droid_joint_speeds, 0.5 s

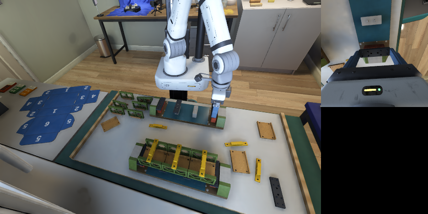R joints -31 19 122 0 40 128, 426 222 90, 0 0 -100, -99 12 0, 89. Torso joints 378. Camera 926 112 599, -67 -19 -72, -18 98 -10

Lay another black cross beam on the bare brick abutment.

[-0.01, 0.05, 0.00, 0.00, -0.05, 0.03, 0.28, 0.000]
